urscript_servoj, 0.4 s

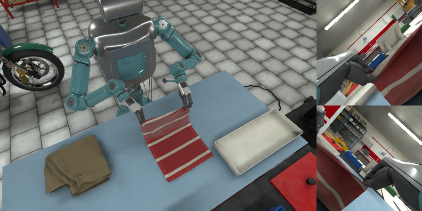R joints 52 34 -46 125 8 -75 50, 571 -124 214, 53 9 -84, 83 15 54, 0, tips 13 39 125, 21 45 124, 2 48 126. L joints 51 36 -47 122 5 -70 52, 585 132 190, 54 -9 -84, -83 14 -55, 0, tips 15 -36 125, 22 -50 126, 2 -49 125. Torso joints 271. Base. Camera 1012 -247 956, -53 26 -81, 46 89 -2
servoj([0.9098, 0.5994, -0.7943, 2.1858, 0.1366, -1.3168, 0.8682]) # right
rq_move(255) # right
set_thumb([0.013, 0.039, 0.125]) # right
set_index([0.021, 0.045, 0.124]) # right
set_middle([0.002, 0.048, 0.126]) # right
servoj([0.8840, 0.6235, -0.8286, 2.1208, 0.0883, -1.2228, 0.9065]) # left
rq_move(255) # left
set_thumb([0.015, -0.036, 0.125]) # left
set_index([0.022, -0.050, 0.126]) # left
set_middle([0.002, -0.049, 0.125]) # left
set_torso([0.271])
set_base([0.000, 0.000, 0.0000])

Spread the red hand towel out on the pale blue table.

servoj([0.7950, 0.6349, -0.8195, 2.2840, 0.0954, -1.3658, 0.9043]) # right
set_thumb([0.018, 0.069, 0.111]) # right
set_index([0.019, 0.029, 0.115]) # right
set_middle([0.005, 0.037, 0.120]) # right
servoj([0.7886, 0.6546, -0.8572, 2.2064, 0.0606, -1.2790, 0.9365]) # left
set_thumb([0.019, -0.068, 0.111]) # left
set_index([0.018, -0.029, 0.115]) # left
set_middle([0.005, -0.040, 0.120]) # left
